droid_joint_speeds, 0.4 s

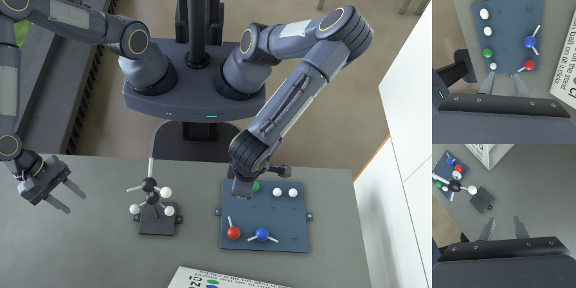R joints 35 34 22 88 3 52 116, 529 -275 164, 20 51 -84, 71 -66 -24, 40. L joints 11 39 32 96 -43 69 -62, 461 156 157, -10 5 -99, 97 -21 -10, 40. Torso joints 495. Base. Camera 887 68 1043, -53 1 -85, -4 100 3

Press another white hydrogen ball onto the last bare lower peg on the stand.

[0.00, -0.01, 0.00, 0.00, 0.00, 0.01, 0.00, 0.63, -0.16, -0.01, -0.39, 0.52, -0.70, -0.15, 0.80, 0.64, -0.004, 0.000, 0.000, 0.000]
